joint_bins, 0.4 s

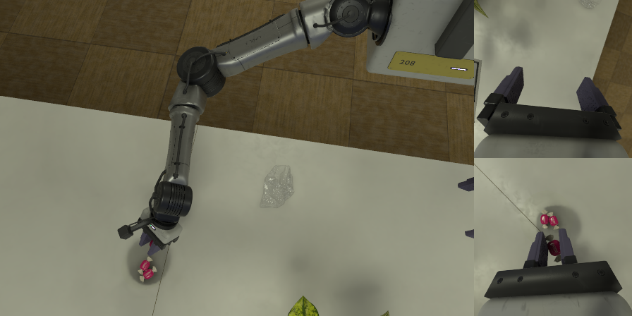R joints 41 65 -46 76 46 -59 -131, 578 -630 110, 46 -34 -82, -60 -80 0, 22. L joints 72 38 -60 119 -88 82 -7, 445 67 315, 3 -52 -86, -100 -8 2, 94. Torso joints 310. Base. Camera 795 -375 1160, -42 -7 -91, -16 99 0

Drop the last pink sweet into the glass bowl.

146 95 125 65 129 148 94 110 128 128 128 128 128 128 128 255 128 128 128 128
